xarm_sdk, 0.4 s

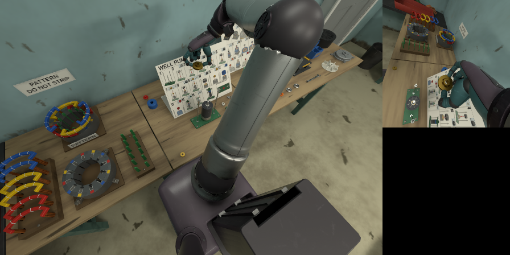R 462 -188 325, -13 8 -99, 48 88 0, 24, tips 16 20 107, 17 73 108, 6 45 63, -10 43 56, -22 42 51. Base. Head -31 60. Camera -1 118 779, 43 -25 -87, -51 -86 0
arm.set_servo_cartesian([462.1, -187.9, 325.3, 179.8, -8.7, 151.3])
arm.set_gripper_position(213)
arm.move_thumb(16.2, 20.0, 106.7)
arm.move_index(16.9, 73.4, 107.6)
arm.move_middle(6.3, 44.7, 63.2)
arm.move_ring(-9.9, 42.8, 56.4)
arm.move_little(-21.6, 42.0, 51.3)
base.move(0.0, 0.0, 0.0)
head.move(-30.7, 60.2)

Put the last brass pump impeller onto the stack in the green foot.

arm.set_servo_cartesian([422.8, -202.3, 325.2, 179.7, -8.7, 171.3])
arm.set_gripper_position(78)
arm.move_thumb(16.2, 23.1, 105.7)
arm.move_index(17.6, 69.5, 106.6)
arm.move_middle(6.3, 44.5, 63.5)
arm.move_ring(-9.9, 42.8, 56.6)
arm.move_little(-21.1, 42.0, 51.6)
base.move(0.0, -0.1, 0.0)
